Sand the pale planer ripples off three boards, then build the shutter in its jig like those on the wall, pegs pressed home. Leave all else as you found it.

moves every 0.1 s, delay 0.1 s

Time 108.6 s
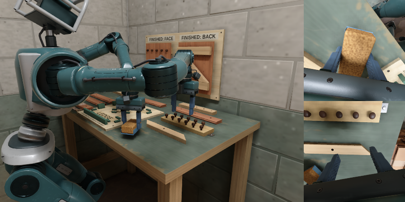C515 R530565447500600500582500443066e505519377 L477578450500600500404500529050e453492515

L497467530500496500500
L495481545500493501500
L494492553500492501500
L494498555500492500500e479491544
L494501555501492500500e476493542
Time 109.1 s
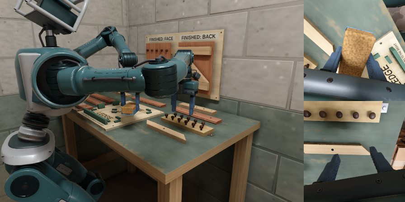C515 R530565447500600500582500443066e505519377 L475568470500600499402500519050e446486532

L494500555501492500500e474496541
L494500555500492501500e472499541
L494500555500492501500
L494500555501492500500
L494500555501492500500
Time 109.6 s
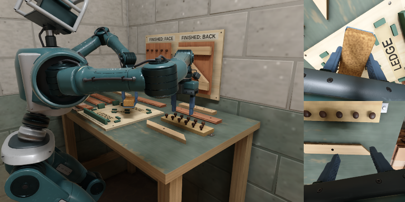C515 R530565447500600500582500443066e505519377 L471568503500600500400500503050e427485558

L493500555500492500500
L491500555500492500500e463506528
L487500553501492500500e461505525
L482500551501492501500e459515527
L475500548500491501500e453524529
